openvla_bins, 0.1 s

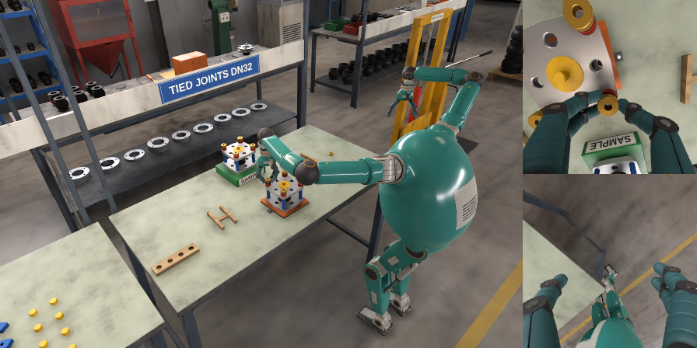R 793 -340 1984, 5 82 57, 100 -3 -6, 121, tips 0 -70 145, 12 68 146, -12 68 147. L 29 26 1659, 5 82 57, -93 24 -27, 19, tips 0 18 144, 12 -18 146, -12 -19 146. Base. Camera 1111, -5 -82 -57

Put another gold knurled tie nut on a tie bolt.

128 128 128 128 128 128 243 128 128 128 128 128 128 128 128 128 128 128 128 130 164 153 8 128 129 128 128 127 128 128 128 128 128 128 128
